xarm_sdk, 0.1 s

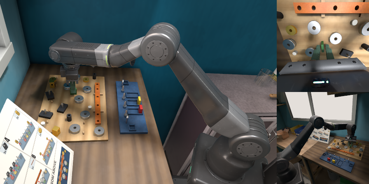R 768 -14 896, 0 0 -100, -59 81 0, 18. Base. Camera 335 555 1509, 18 -75 -64, -92 -36 17
arm.set_servo_cartesian([768.0, -13.9, 896.0, -179.9, -0.2, -143.9])
arm.set_gripper_position(139)
base.move(0.0, 0.0, 0.0)

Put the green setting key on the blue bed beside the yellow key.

arm.set_servo_cartesian([768.6, -14.7, 893.0, -180.0, -0.2, -143.8])
arm.set_gripper_position(0)
base.move(0.0, -0.1, 0.0)
